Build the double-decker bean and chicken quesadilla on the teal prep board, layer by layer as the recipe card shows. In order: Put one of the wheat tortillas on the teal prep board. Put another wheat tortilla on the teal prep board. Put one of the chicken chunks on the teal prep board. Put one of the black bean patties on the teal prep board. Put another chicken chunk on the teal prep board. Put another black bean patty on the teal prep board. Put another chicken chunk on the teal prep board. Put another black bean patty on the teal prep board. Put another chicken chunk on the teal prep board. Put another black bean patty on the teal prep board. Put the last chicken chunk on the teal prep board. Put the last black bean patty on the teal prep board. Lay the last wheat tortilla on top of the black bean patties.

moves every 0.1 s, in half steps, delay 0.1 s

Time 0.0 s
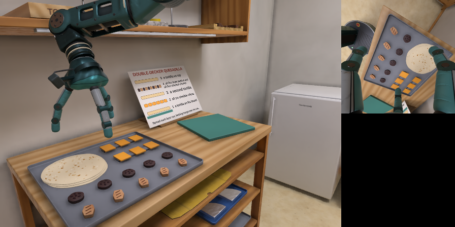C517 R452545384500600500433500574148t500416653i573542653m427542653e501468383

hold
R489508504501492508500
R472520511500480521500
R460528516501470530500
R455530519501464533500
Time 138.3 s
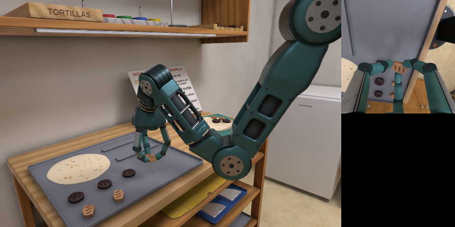C517 R486578406499600500538500407027t500478651i519511651m481511651e538567378

R543500599502534499500
R543500596503532500500
R545500598502530499500
R546500600502528499500
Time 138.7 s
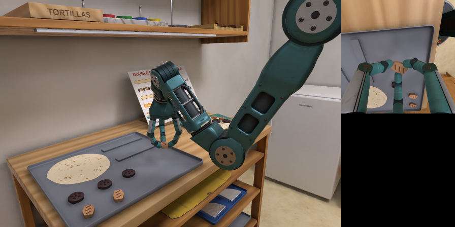C517 R496578427499600499512499401027t500478651i519511651m481511651e540566387

R546500600502526499500
R546500597502526499500
R545498595503524500500
R546500597503522500500
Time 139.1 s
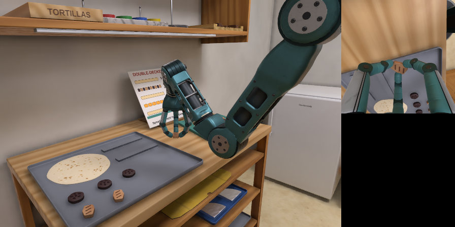C517 R507578449500600499491499400027t500478651i519511651m481511651e541563398

R545500598502520499500
R543498599500518500500
R543498599501518502500
R545500598503518500500
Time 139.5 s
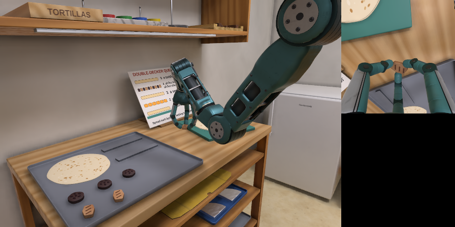C517 R517578471500600499476499403027t500478651i519511651m481511651e543558410

R545500598503516500500
R543498596503516500500
R543498596502514499500
R543500599502512499500
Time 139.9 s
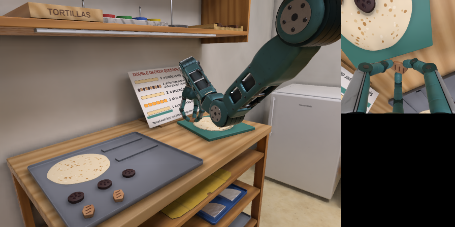C517 R527578493500600499463499407027t500478651i519511651m481511651e546550423

R543500599503510500500
R540504592503510500500
R530518571503508500500
R518532544503506500500
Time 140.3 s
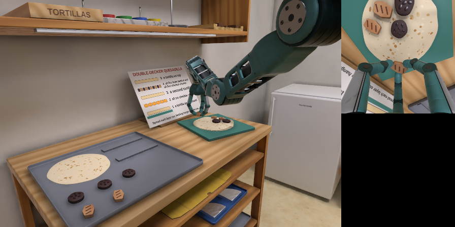C517 R537578514500600499455499411027t500478651i519511651m481511651e549535437

R508540522
R499538508
R497524503
R497508500
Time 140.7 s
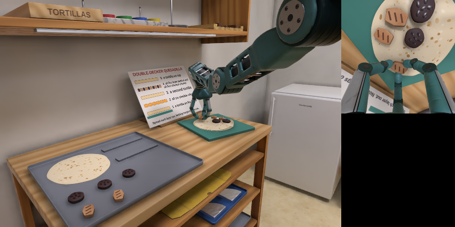C517 R540586520500600499453499412027t500478651i519511651m481511651e551529441

hold
hold
Rt500505498i494497498m507496497
Rt500502499i498499499m502499499
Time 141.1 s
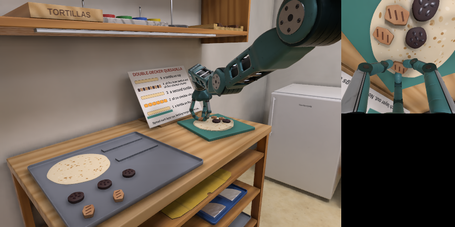C517 R540587520500600500453500412027t500478651i519511651m481511651e550530441

R500500500t500499500i501500500m499500500
Rt500499500m499501500
Rt500498500i501501500m499501500
Rt500497500i502501500m498501500
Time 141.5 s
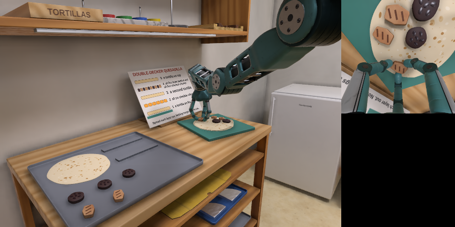C517 R540587520500600500453500412030t500476652i520512652m480512652e550530441

Rt500494500i505503500m495503500
Rt500489501i510506501m490506501
Rt500489501i511506501m489506501
hold
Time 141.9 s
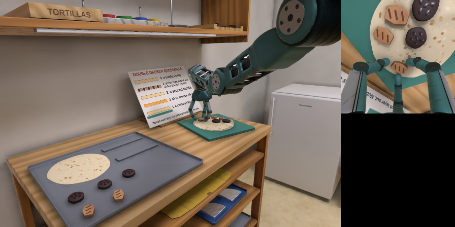C517 R540587520500600500453500412047t500467652i527516652m473516652e550530441

Rt500496500
Rm498501500
R500496500
R497480497
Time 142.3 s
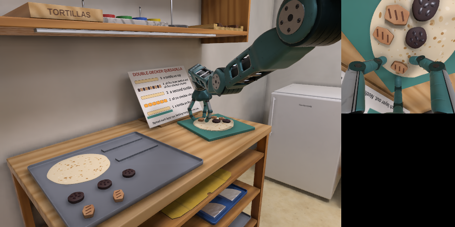C517 R540587520500600500453500412059t500462652i533519652m467519652e550530441

R494462489
R478460464500492500500
R459466435500484500500
R448482416499482498500
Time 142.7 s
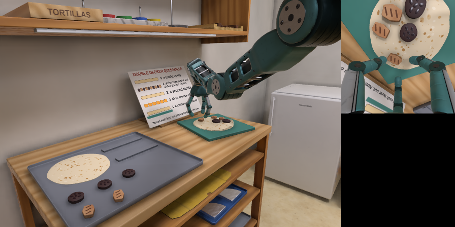C517 R537580515500600501456500410060t500461652i533519652m467519652e550533439

R445494411499482498500
R443500409497480500500
R443502409498480501500
R445502411498478501500
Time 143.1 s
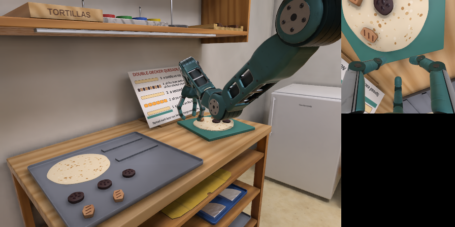C517 R524578496500600501470501405060t500461652i533519652m467519652e546547426

R445502411497476500500
R443500409499476498500
R442500408499474498500
R443502409497474500500
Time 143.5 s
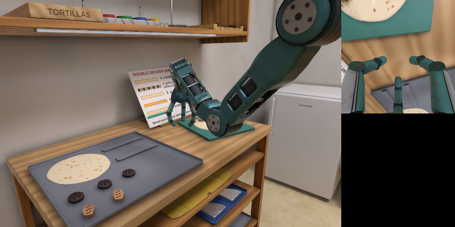C517 R512578476500600501487501401060t500461652i533519652m467519652e542555414

R445502411497476500500
R446500412498474501500
R445500411498472501500
R445500411499470498500
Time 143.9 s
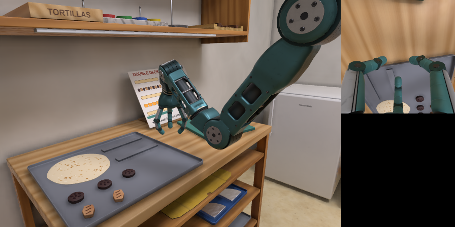C517 R500578456500600501507501400060t500461652i533519652m467519652e539560403

R445500411499470498500
R445500411498470501500
R445500411498470501500
R445500411498470501500
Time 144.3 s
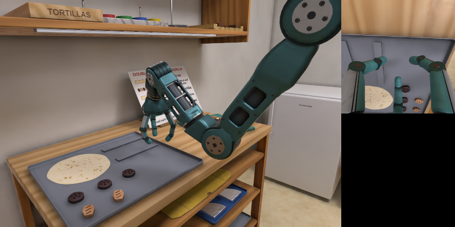C517 R487578437500600501530501405060t500461652i533519652m467519652e536562393

R446500412498470501500
R446500412498470501500
R446504412499470498500
R449516420500472500500
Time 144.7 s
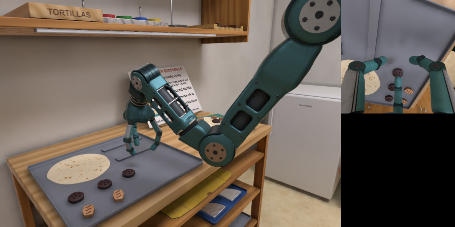C517 R475578417500600501551500414060t500461652i533519652m467519652e532563385

R457530432498476501500
R476540458498486501500
R493540485
R499526498
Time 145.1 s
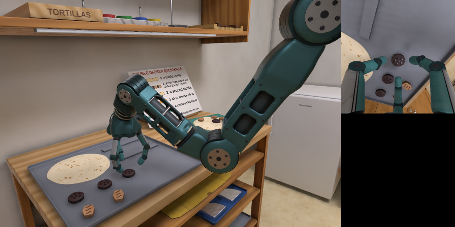C517 R467585405500600501563500422060t500461652i533519652m467519652e531564379

R500512500
hold
hold
hold
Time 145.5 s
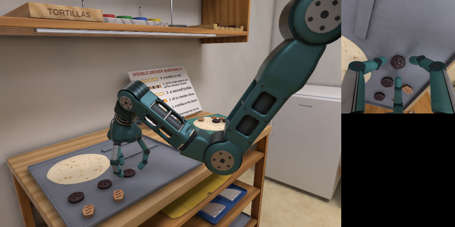C517 R467588405500600500563500422060t500461652i533519652m467519652e533565378

hold
R501514504t500505500i495497500m505497500
R504528507t500511500i490494500m510494500
R502522506t500512500i490494500m510494500
R501510502500502500500t500502499i497498499m503498499
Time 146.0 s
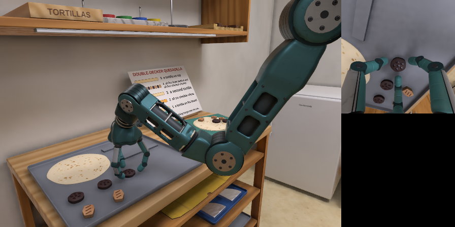C517 R467591406500600500563500422050t500467652i529517653m471517653e534565378

Rt500505498i493496497m507496497
Rt500501500i499500500m501500500
Rt500504500i496498499m504498499
Rt500506499i492495498m508495498
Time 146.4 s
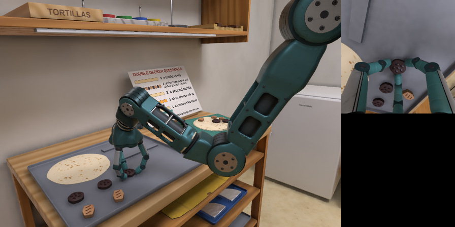C517 R468592406500600500562500422037t500473652i523513652m477513652e535566378

Rt500508497i489494496m511494496
hold
R500496500
R500478500
R501454504
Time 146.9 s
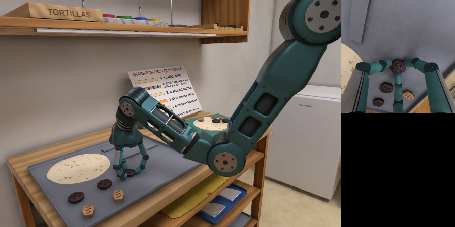C517 R468592406500600500562500422035t500474652i522513652m478513652e535566378

R511436520500506500500
R525434536500514500500
R541458562499524498500
R556484583499532498500
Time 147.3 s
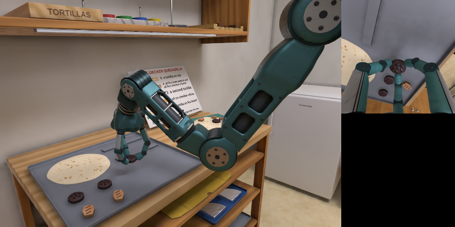C517 R470579410499600500558501419034t500474652i522513652m478513652e531563381

R561498592500534500500
R561502592500534500500
R561500592502534499500
R562498591502534499500
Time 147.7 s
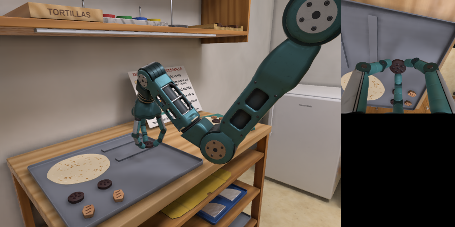C517 R483578429499600499536500407034t500474652i522513652m478513652e534563389

R561500590502534499500
R561500592502534499500
R561500592502532499500
R561500592500532500500
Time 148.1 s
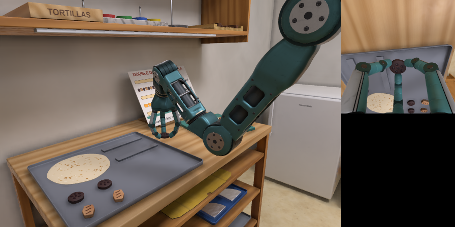C517 R497578449500600500511500401034t500474652i522513652m478513652e538562398

R559500591500532500500
R559498591502530499500
R561500590502528499500
R561500592503528500500
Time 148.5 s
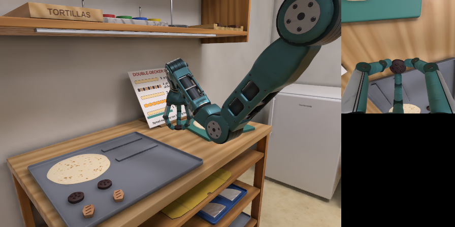C517 R510578469500600499487499401034t500474652i522513652m478513652e541558409

R559498591502528499500
R559498591502528499500
R561500592503526500500
R562500591503524500500
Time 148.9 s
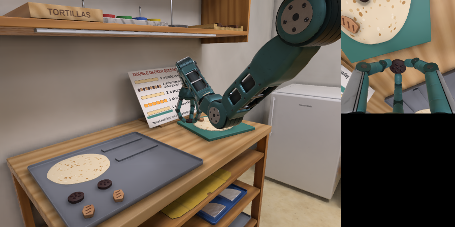C517 R524578490500600499466499406034t500474652i522513652m478513652e545551422

R559498591502522499500
R559498591502522499500
R557500588503520500500
R553502583503520500500
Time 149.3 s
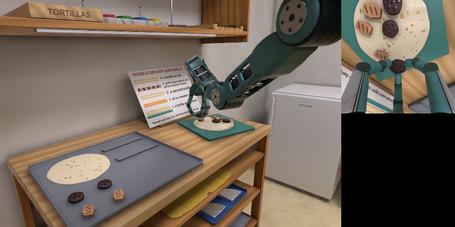C517 R538578510500600499449499414034t500474652i522513652m478513652e549538435

R542512567503516500500
R529528548506512501500i490496496m510495496
R516538526i490496496m510495496
R503540510506500501500i490496496m510495496
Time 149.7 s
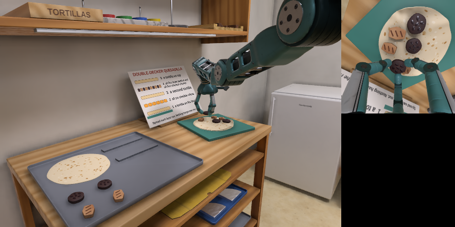C517 R548581524500600500439500421034t500474652i522513652m478513652e553521446

R498530504506500501500i490496496m510495496
Ri490496496m510495496
Ri490496496m510495496
R499500498i490496496m510495496
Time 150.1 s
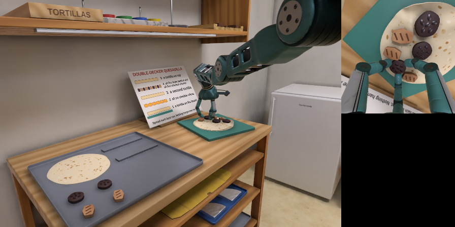C517 R549587526499600503439502421034t500474652i522513652m478513652e553520447

Ri490496496m510495496
Ri490496496m510495496
Ri490496496m511495496
Rt500506498i491496496m509496496
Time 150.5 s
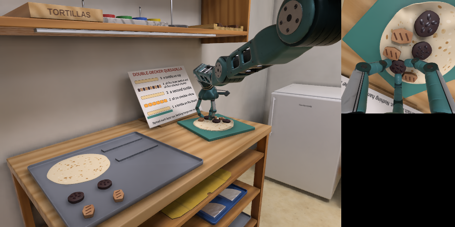C517 R549587526500600503439502421034t500474652i522513652m478513652e553521446

Rt500502499i496499499m504498499
Rt500499500i501500500m499500500
Rt500499500
Rt500499500i501501500m499501500
Rt500498500i502501500m498501500
Rt500495500i504503500m496502500
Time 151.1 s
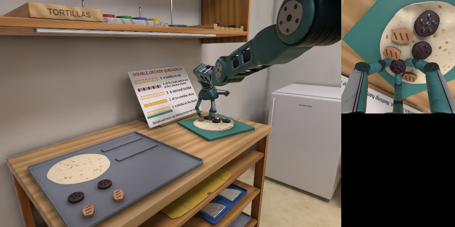C517 R549587526500600503439502421038t500472652i523513652m476514652e553521446

Rt500493500i507504500m494503500
Rm495503500
hold
R500498500m498501500
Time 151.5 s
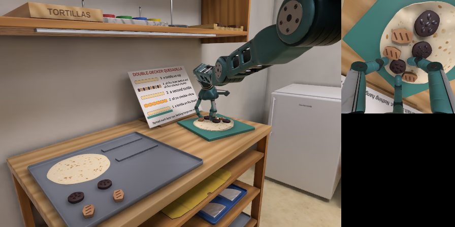C517 R549587526500600503439502421051t500466652i529517652m471517652e553521446

R499482498
R496464495497500500500
R487464477494498499500
R476472458496496498500
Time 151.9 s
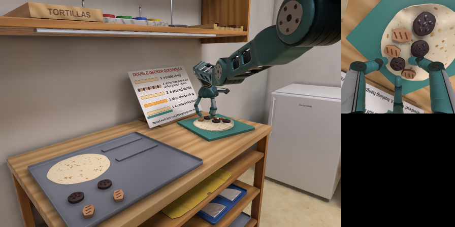C517 R548583525500600502439502421054t500465652i531518652m469518652e553522446

R470482445497496500500
R464488431497494500500
R456496415497492500500
R449500407497492500500
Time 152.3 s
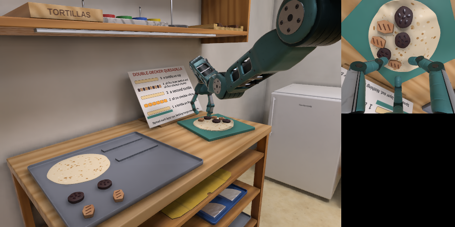C517 R542578514500600501441501419054t500465652i531518652m469518652e551535438

R448502406499492498500
R448502406499490498500
R448502406497488500500
R449502407497488500500
